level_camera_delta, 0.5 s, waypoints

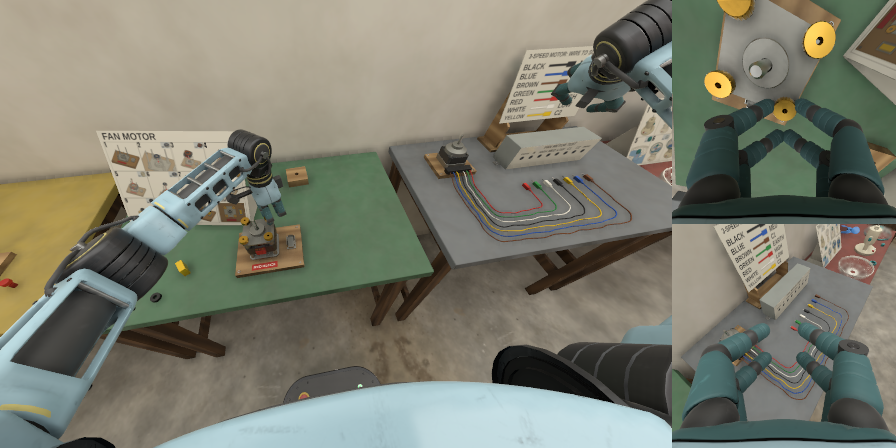R 518 205 492, 58 57 58, 71 0 -71, 28, tips 18 -22 131, 19 22 131, -19 22 131, -19 -23 131. L -185 505 420, 0 100 0, -55 0 84, 18, tips 19 18 130, 19 -17 131, -19 -6 127, -19 6 127. Base. Camera 1444, 0 79 61, 100 0 0

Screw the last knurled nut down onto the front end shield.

R501501501500500500499t500500500i500500500m500500500r500501500 L505500491500559499499t500501499i500499500m500499500r500501500 B500500500
